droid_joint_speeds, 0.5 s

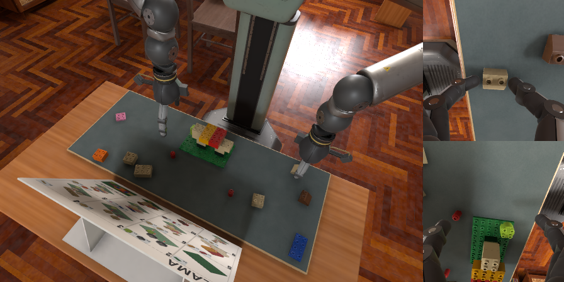R joints 104 22 -115 104 -67 8 -24, 500 -91 106, 0 1 -100, -97 -24 0, 111, tips 0 -66 145, 23 103 129, 0 63 147, -23 100 132. L joints 100 59 -124 115 -64 -7 -42, 434 327 34, 0 0 -100, 100 -8 0, 36, tips 0 29 145, 23 -102 129, 0 -25 146, -23 -101 130. Torso joints 674. Base. Camera 922 233 688, -55 -23 -80, -45 89 5

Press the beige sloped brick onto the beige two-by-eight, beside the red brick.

[0.06, 0.47, -0.33, 0.03, 0.18, -0.07, -1.05, 0.27, 0.000, 0.023, 0.001, 0.000, 0.000, 0.000, 0.000, -0.014, 0.000, 0.000, 0.000, 0.000, 0.02, 0.01, 0.01, 0.02, -0.03, 0.01, 0.01, 0.91, 0.000, -0.039, -0.013, 0.000, 0.012, 0.009, 0.000, 0.058, -0.022, 0.000, 0.010, 0.010, 0.000, 0.000, 0.000, 0.000]
